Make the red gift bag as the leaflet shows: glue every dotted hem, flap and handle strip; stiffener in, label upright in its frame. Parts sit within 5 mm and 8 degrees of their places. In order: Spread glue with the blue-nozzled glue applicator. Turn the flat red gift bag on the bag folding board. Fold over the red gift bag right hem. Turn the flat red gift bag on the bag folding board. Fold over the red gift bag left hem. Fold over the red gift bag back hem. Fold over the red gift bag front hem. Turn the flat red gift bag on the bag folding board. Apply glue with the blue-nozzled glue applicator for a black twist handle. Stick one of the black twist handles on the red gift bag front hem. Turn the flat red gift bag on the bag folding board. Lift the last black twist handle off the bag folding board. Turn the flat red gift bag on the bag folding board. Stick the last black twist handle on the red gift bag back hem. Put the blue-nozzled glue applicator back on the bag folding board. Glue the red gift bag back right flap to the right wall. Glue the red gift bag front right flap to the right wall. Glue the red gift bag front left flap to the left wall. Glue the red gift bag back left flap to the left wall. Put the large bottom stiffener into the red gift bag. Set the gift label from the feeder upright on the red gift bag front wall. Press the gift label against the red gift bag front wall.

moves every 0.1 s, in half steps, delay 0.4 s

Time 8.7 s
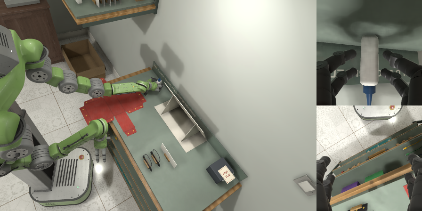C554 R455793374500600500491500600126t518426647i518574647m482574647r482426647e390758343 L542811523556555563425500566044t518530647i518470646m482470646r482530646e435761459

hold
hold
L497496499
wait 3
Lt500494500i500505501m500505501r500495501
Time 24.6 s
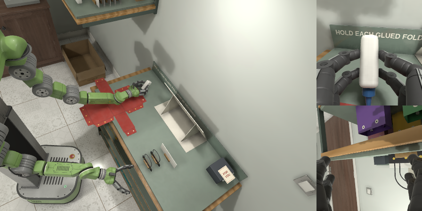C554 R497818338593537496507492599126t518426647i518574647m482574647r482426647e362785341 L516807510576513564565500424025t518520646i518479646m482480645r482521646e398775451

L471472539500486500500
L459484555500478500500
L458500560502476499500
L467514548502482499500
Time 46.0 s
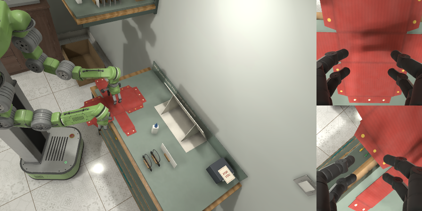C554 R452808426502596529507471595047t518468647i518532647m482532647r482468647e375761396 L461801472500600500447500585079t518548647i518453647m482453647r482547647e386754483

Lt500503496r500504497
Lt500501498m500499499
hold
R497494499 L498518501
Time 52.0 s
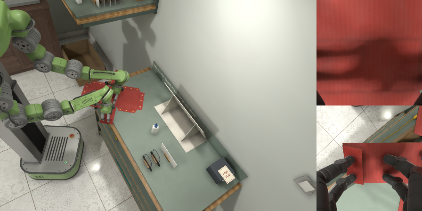C554 R452819445500600500508500600048t518468646i518532647m482532647r482467647e384759410 L456825493473596504513500599126t518601627i518399630m482398628r482603628e397758490

Lr500498502
R499504503501500502500
Rr500501500 Lr500496502
Lr500495503
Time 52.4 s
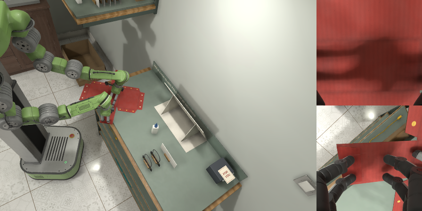C554 R453819445502599517508483598048t518468646i518532647m482532647r482467647e381762406 L456825493473596503513500599126t518601627i518399630m482398629r482604627e397758490

Rr500501500
Lr500496502
Rt500500501 Lm500502502r500496502
hold
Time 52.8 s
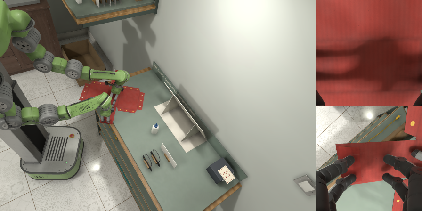C554 R453819445502598518508482598048t518468646i518532647m482532647r482468646e381762405 L456825493473596503513501599126t518601627i518399630m482398629r482605626e397758491

L495512498500500504500
L494512497m500504503
Lm500505504
hold
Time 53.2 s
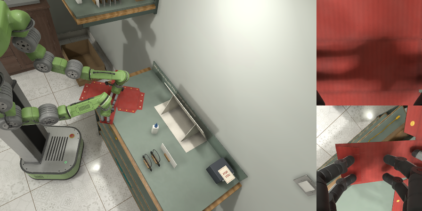C554 R453819445502598518508482598048t518468646i518532647m482532647r482468646e381762405 L457825494473596504514500599126t518601627i518399630m482396627r482602629e397758490

Rr500499500 Lm500505504r500498501
hold
Lm500506504
Lr500498501
Lm500506504
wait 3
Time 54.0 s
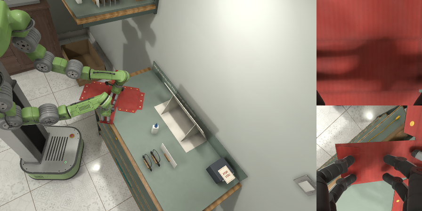C554 R453819446501598517508482598048t518468647i518532647m482532647r482468646e381762405 L457825494473596504514500599126t518601627i518399630m482397628r482602629e397758490

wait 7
Rt500500499
Lr500497502
hold
hold
Rt500500501r500500501
Lm500504503r500496502
hold
hold
hold
Lr500497502
Lm500505504
hold
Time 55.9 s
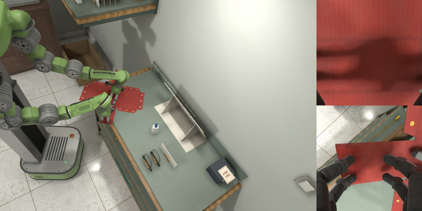C554 R453819445502598518508482598048t518468647i518532647m482532647r482468647e381762405 L457825494473596504513500599126t518601627i518399630m482397628r482602629e397758490

hold
hold
Lm500506504
hold
hold
Rt500499500
Lm500505504
hold
Lr500496503
hold
hold
hold
Rr500501500 Lr500495503
hold
Lm500506505
hold
Lm500507505
hold
hold
Lm500507505
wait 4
Lr500497502
Lm500507505
hold
hold
hold
Lr500496503
hold
hold
hold
Rr500500501
hold
Lr500495504
Rr500499500
hold
Rt500501500 Lr500494504
hold
hold
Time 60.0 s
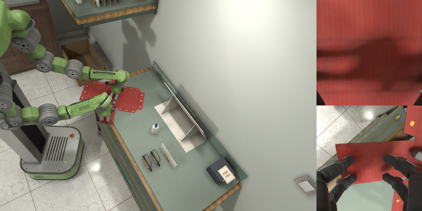C554 R453819445502598518508482598048t518468647i518532647m482532647r482468647e381762405 L457825493473596504513500599126t518601627i518399630m482398629r482603628e397758490

hold
hold
Lm500506505
hold
Lm500506505
hold
hold
hold
Lm500508506
hold
Rr500499500
hold
hold
Lm500508506
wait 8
Lr500496503
hold
Lm500509506
hold
Lm500508506
Lr500495504
Rt500500501
Lr500494504
hold
Rt500499500
Rr500501500 Lr500494504
hold
Lm500507506
hold
Lm500508506
hold
hold
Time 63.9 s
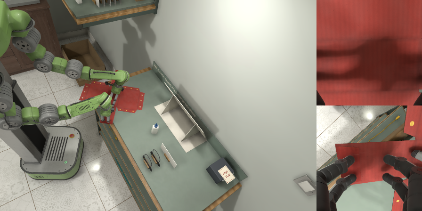C554 R453819446501598518508482598048t518468647i518532647m482532647r482468647e381762405 L457825494473596504513500599126t518601627i518399630m482397628r482602629e397758490

Rt500500499
Lr500495504
hold
Lr500495504
Rt500500501 Lm500509506
Rr500499501
Lm500508506
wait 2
Lr500493505
Rr500498500 Lm500507505
hold
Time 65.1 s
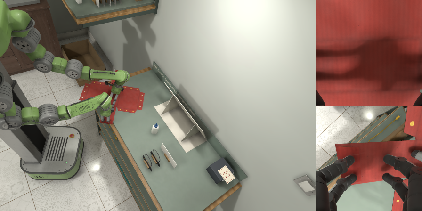C554 R453819445502598518508482598048t518468647i518532647m482532647r482469647e381762405 L457825493473596503513500599126t518601627i518399630m482398629r482603628e397758490

hold
hold
hold
Lr500493505
hold
hold
hold
Lm500506505
hold
Rt500501500
hold
hold
Lm500508506
hold
hold
hold
hold
hold
hold
hold
Lm500508506
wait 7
Lr500494505
hold
Lr500494505
hold
hold
Lr500492506
hold
hold
hold
hold
hold
Lr500492506
hold
Rr500498500
hold
hold
hold
hold
hold
hold
Rr500499501 Lm500507506r500491506
hold
hold
hold
Rt500499500 Lr500493505
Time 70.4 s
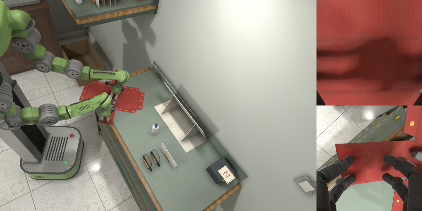C554 R453819445501598518508482598048t518468647i518532647m482532647r482467646e381762405 L457825493473596504513500599126t518601627i518399630m482398629r482603628e397758490

Rr500500501 Lm500509507
hold
Rr500501500 Lr500494505
Lm500509507
Lm500509507
Lm500509507
hold
Lr500492506
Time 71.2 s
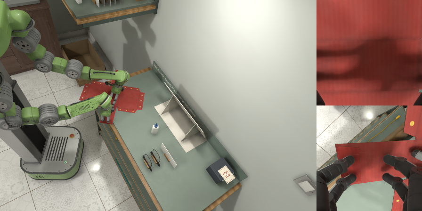C554 R453819445502598517508482598048t518468647i518532647m482532647r482468647e381762405 L457825494473596504514500599126t518601627i518399630m482397628r482602628e397758490

hold
hold
Lm500509507r500492506
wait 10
Rr500501500
hold
hold
R498496501 L493504499t500494505i500507504m500509506r500491506
R498486501 L493494499t500488509i500512508m500514508r500487508e502500499
R498472501 L493478499t500489509i500513509m500514509r500486509e502496499
R497466499e503494501 L495462503t500489508i500511507m500513508r500487508
R497474499 L506450519496500493500t500488508i500510506m500512508r500489508
Rr500499500 L515452540490500483500t500488508i500512507m500512508r500488508
L530466566485500474500t500490506i500512506m500511507r500488507
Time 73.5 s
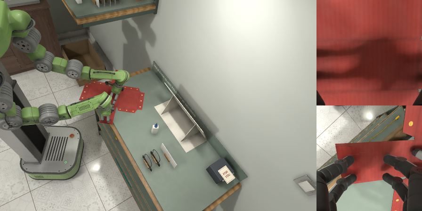C554 R453818446501598518508482598048t518468647i518532647m482532647r482468647e381761405 L456824493472596504514500599126t518596632i518405633m482402631r482598631e397758490

L540484585484500470500t500492504i500511504m500511505r500487505
L543494586484500472500t500493502i500510502m500512503r500488503
L538496577487500477500t500494501i500510501m500510501r500490501
L532494562493502483500t500495500i500513500m500512500r500488500
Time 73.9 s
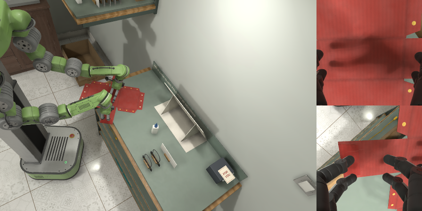C554 R453813446501598518508482598048t518468647i518532647m482532647r482468647e381761406 L458815498478597500514503599126t518580643i518419642m482418642r482583641e395756493

L523492546496500489500t500495500i500512500m500512500r500488500
L511492524499500494500t500492500i500512500m500512500r500488500
L501496506t500491500i500512500m500512500r500488500
Lt500491499i500512500m500512500r500488500
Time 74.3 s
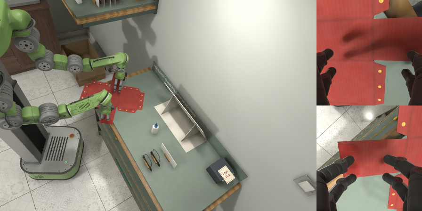C554 R453813446501598517508482598048t518468647i518532647m482532647r482468647e381761406 L468813515496599489515512598121t518570647i518433647m482432647r482568647e395758503

Lt500491499i500512500m500512500r500488500
Lt500491500i500512500m500512500r500488500
Lt500490500i500512500m500512500r500488500
R498498497 L498498497t500490500i500505500m500506500r500495500
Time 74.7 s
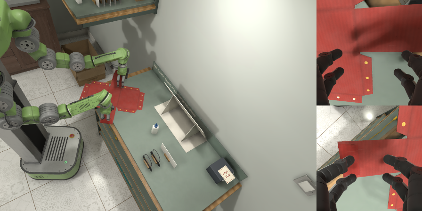C554 R453813446501598517508482598048t518468647i518532647m482532647r482468647e381761406 L471812522501599487516513598096t518561647i518448647m482447647r482553646e397757507

Lt500490500i500505500m500505500r500495500
R498500497 L498496497t500490500m500504500r500496500
Lt500497500i500501500m500501500r500499500
Lt500496500i500508499m500508499r500492499
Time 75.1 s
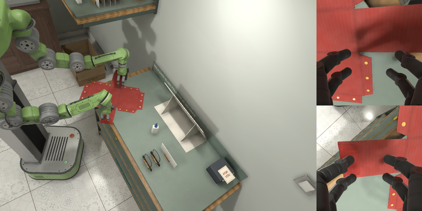C554 R453813446501598517508483598048t518468647i518532647m482532647r482468647e381761406 L471812521501599487516513598070t518549647i518463647m482462647r482538646e397757506

Lt500498500i500501500m500501500r500498500
Lt500495500
Li500502500m500503500r500498500 B503499503
Lt500493499i500510498m500510498r500490498 B513497510
